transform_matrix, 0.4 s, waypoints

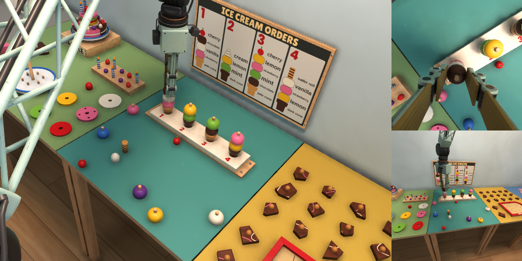R 829 395 142, 0 0 -100, -64 -77 0, 42. Camera 62 -288 883, 60 43 -67, 64 -76 9
matrix: 0.768 -0.641 -0.001 0.829 -0.641 -0.768 0.000 0.395 -0.001 0.000 -1.000 0.142; gripper: 0.042

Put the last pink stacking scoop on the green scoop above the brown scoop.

matrix: 0.764 -0.645 0.000 0.829 -0.645 -0.764 0.001 0.394 -0.001 -0.001 -1.000 0.144; gripper: 0.056
